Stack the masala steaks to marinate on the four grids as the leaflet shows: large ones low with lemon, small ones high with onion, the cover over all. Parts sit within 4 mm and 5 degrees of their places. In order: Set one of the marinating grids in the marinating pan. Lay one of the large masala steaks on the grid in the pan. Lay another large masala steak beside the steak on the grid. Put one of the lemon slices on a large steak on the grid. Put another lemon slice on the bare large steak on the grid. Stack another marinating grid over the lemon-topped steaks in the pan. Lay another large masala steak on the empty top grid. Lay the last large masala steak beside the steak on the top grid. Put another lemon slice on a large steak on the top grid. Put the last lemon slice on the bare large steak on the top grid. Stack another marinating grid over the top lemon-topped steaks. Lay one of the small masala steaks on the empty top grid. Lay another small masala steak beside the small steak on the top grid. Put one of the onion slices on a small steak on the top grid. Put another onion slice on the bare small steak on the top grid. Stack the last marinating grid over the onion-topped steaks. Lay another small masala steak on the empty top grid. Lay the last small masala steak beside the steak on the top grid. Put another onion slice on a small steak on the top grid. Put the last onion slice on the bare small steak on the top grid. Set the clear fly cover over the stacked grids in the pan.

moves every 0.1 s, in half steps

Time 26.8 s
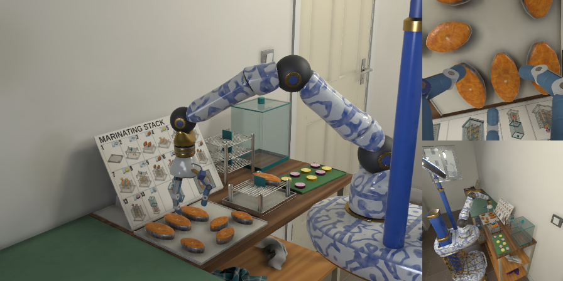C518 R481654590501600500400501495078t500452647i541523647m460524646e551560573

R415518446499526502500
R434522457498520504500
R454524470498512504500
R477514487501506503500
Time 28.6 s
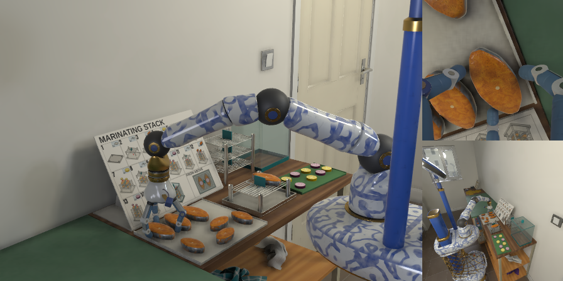C518 R462668579499600500401499513078t500453647i541523647m460523646e539579570

hold
Rt500505499i496498500m504497500
Rt500506499i496497500m504498500
Rt500505500i496497500m504498500
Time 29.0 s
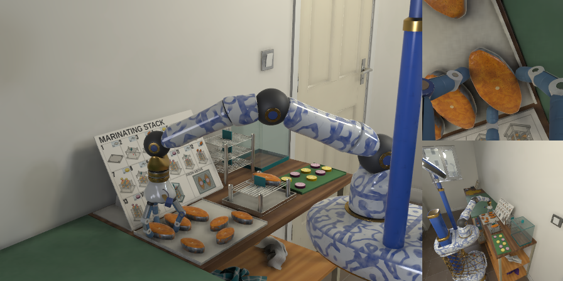C518 R462668579499600500401499513067t500459646i537521647m464520646e539579570

Rt500504500i500499500m504498500
Rt500501500i498499500m502499500
Rt500504499i493496499m506497499
Rt500507498i489494497m509495498
R500496500
R502478501m508496498
R506458505m508497498
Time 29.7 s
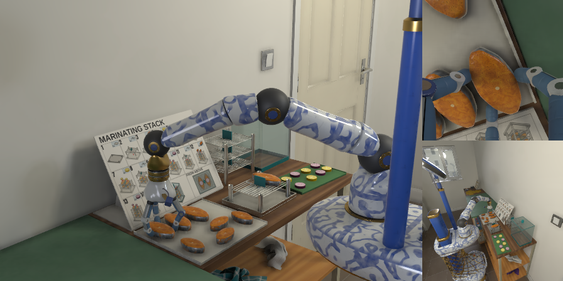C518 R462666579499600500401499513061t500462646i534520646m467518646e539578570

R524444520m508498498
R547442537i491494498
R567454550500502500500
R580470561
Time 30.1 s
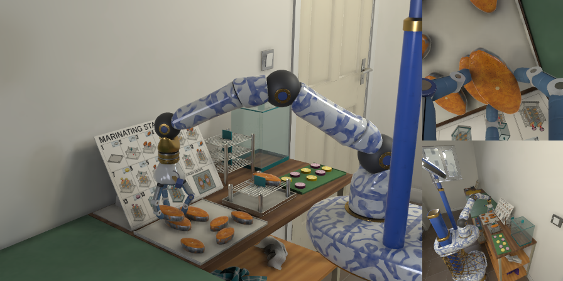C518 R469657584499600500401499514061t500462646i535520646m467518646e547565572

R586480566
R586486566499502497500e549446518
R586490566
R586490566501502498500
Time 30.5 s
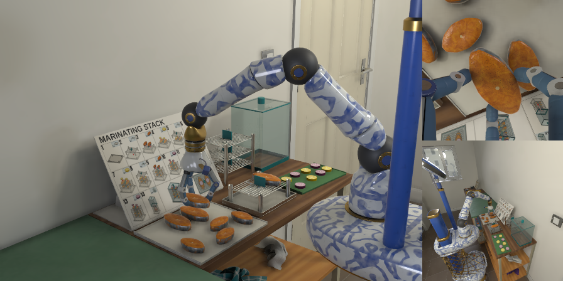C518 R489653599498600499401498515061t500462646i535520646m467518646e558552576

R587490569501504498500
R586490566
R586490566
R586490566501502498500
